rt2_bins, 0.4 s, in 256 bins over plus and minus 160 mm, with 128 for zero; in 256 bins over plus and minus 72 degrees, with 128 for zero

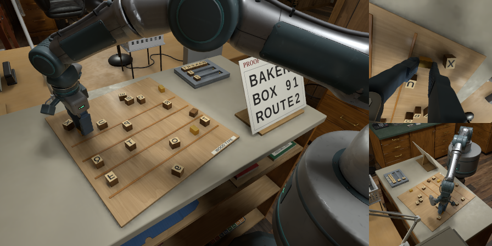R 735 328 35, 16 -6 -99, 99 4 15, 27. Base. Camera 140 489 514, 51 -55 -66, -72 -70 3

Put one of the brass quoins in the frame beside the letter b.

0 130 87 153 128 128 126 202 128 128 128
